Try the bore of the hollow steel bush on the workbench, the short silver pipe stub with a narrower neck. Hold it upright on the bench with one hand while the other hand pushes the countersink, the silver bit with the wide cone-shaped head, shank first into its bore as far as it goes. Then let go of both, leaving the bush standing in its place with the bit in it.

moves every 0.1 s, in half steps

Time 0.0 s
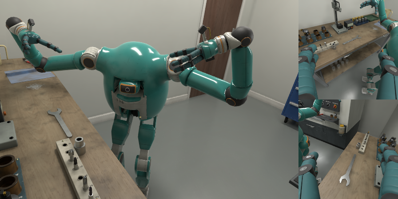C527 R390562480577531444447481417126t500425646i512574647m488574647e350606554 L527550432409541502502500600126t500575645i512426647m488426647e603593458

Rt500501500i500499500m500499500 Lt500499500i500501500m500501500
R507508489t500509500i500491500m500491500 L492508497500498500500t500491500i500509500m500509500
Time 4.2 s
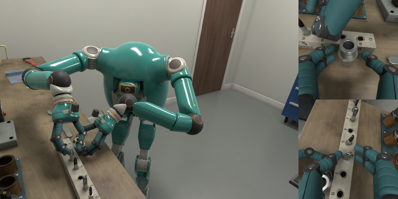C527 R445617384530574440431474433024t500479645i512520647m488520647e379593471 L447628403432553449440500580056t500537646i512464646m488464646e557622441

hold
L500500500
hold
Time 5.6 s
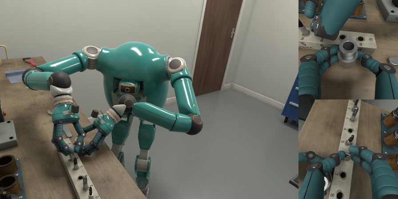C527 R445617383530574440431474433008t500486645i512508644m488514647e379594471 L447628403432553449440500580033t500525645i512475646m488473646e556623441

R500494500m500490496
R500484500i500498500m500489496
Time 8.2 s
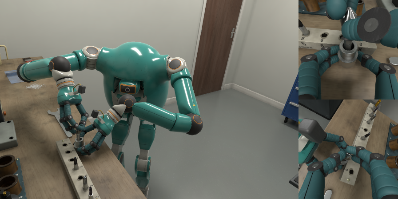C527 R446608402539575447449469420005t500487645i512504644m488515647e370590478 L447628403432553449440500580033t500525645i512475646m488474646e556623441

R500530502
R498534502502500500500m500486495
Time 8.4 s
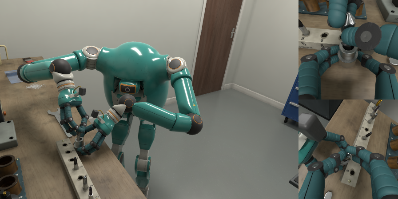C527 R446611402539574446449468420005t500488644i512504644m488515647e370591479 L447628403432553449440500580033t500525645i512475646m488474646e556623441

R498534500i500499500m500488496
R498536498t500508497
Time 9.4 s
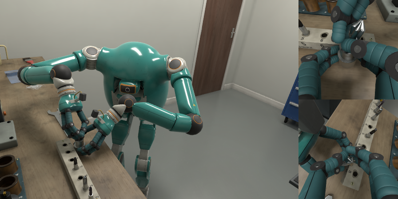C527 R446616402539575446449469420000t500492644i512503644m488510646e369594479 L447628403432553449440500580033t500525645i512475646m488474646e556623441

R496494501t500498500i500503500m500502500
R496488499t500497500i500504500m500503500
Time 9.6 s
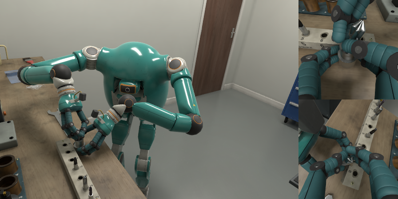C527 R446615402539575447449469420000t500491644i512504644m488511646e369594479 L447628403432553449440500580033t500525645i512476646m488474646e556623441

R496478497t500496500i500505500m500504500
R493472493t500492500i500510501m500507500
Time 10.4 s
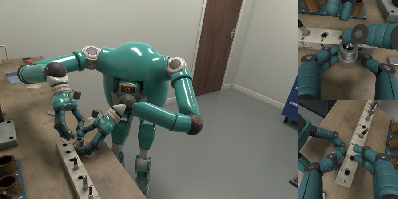C527 R443612398539575446449469420021t500480645i512518646m488519646e370592479 L447628403432553449440500580033t500525645i512476646m488474646e556623441

Ri500501500
hold
Rt500494501i500505500m500504500 Lt500493498i500505498m500506498
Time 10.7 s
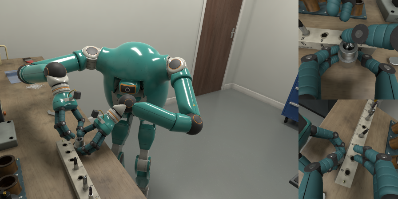C527 R443612398539575446449469420021t500481645i512519646m488519646e369592479 L447628403432553449440500580033t500525645i512476646m488474646e556623441

R498496500t500485501i500512500m500511500 Lt500498500i500502500m500502500
R498484502t500483500 Lt500501500i500499500m500499500
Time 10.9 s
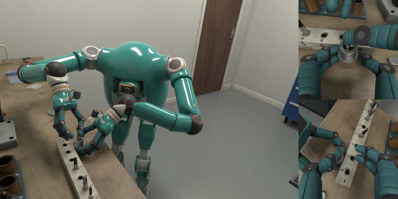C527 R442612398539575447449469420035t500473646i512525646m488525647e369592479 L447628403432553449440500580034t500526645i512475646m488473646e556623441

R497466504t500486500 Lt500502500i500498500m500498500
R493454509t500497500 Lt500503500i500497500m500497500
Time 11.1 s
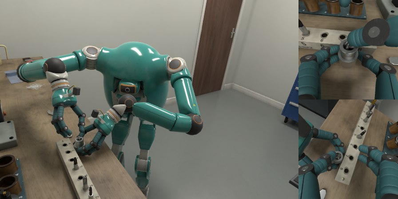C527 R442607399539575446449469420048t500465645i512530646m488530647e369590479 L447628403432553449440500580037t500527645i512474646m488472646e556623441

R486448516t500502500 Lt500504500i500496500m500496500
R481448525t500504500 L500500502t500513500i500488500m500488500
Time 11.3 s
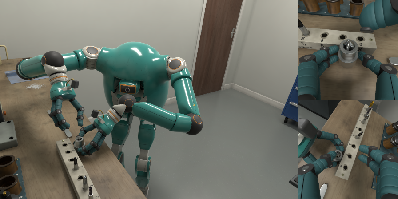C527 R440602401539575446449469420047t500466646i512530646m488530647e369587479 L447628403432553449440500580042t500529645i512472646m488470646e556623441

R478446529 L507494505m500490500
R478448531 L515486510i500491500
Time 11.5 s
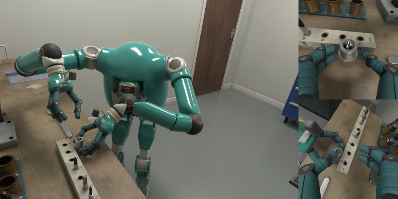C527 R438596404539575446449469420046t500468645i512531646m488530647e367584481 L448627404432553449440500580058t500538645i512464646m488463646e557623441

R478450531 L524480517t500503500
R476452531 L531474522
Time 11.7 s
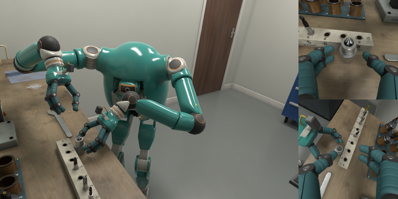C527 R435591408539575446449469420045t500468645i512531646m488530647e365582484 L451625406432553449440500580061t500540645i512462646m488461646e559622441

R479458527 L536464526
R483466522 L538456527
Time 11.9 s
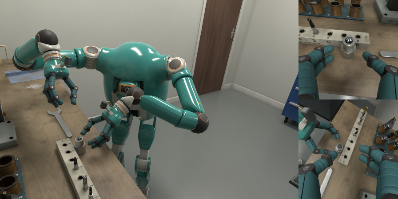C527 R433586411539575446449469420045t500468645i512531646m488530647e363579486 L455621409432553449440500580062t500540645i512462646m488461646e562620441

R488474516 L536454527
R491482511 L533454524
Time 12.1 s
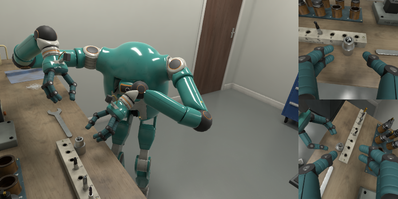C527 R432584413539575446449469420045t500468645i512531646m488530647e362578487 L459616412432553449440500580062t500540646i512461646m488461646e565618441

R495490505 L527458521
R498496502 L522464517
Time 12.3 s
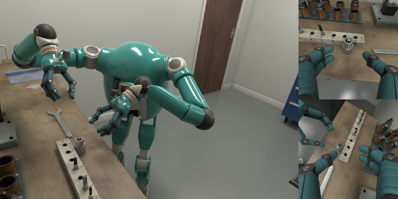C527 R432583413539575446449469420045t500468645i512531646m488530647e362577488 L461611414432553449440500580062t500540646i512461646m488461646e567615440

R500500500 L518472512
L513478508
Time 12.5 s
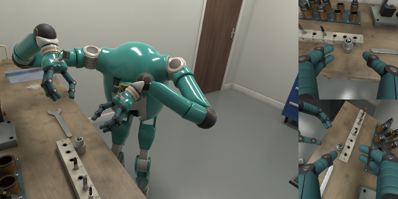C527 R432583413539575446449469420045t500468645i512531646m488530647e362577488 L463609415432553449440500580062t500540646i512461646m488461646e569613440

L507488505
hold
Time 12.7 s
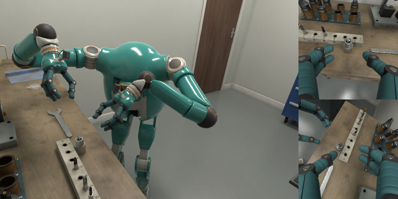C527 R432583413539575446449469420045t500468645i512531646m488530647e362577488 L464608416432553449440500580062t500540646i512461646m488461646e569612440

hold
hold
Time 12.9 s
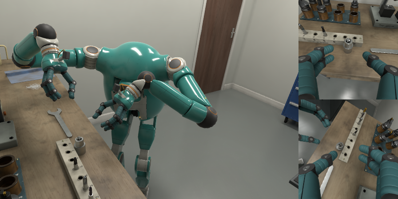C527 R432583413539575446449469420045t500468645i512531646m488530647e362577488 L464608416432553449440500580062t500540646i512461646m488461646e569612440

hold
hold
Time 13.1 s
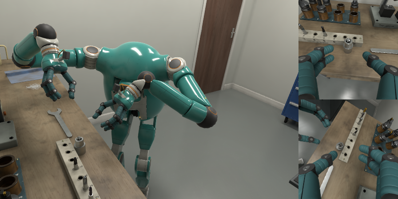C527 R432583413539575446449469420045t500468645i512531646m488530647e362577488 L464608416432553449440500580062t500540646i512461646m488461646e569612440

hold
hold
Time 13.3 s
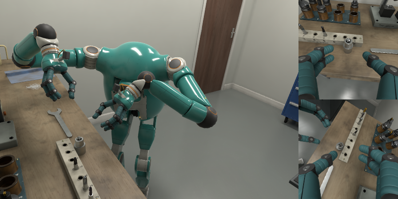C527 R432583413539575446449469420045t500468645i512531646m488530647e362577488 L464608416432553449440500580062t500540646i512461646m488461646e569612440

done
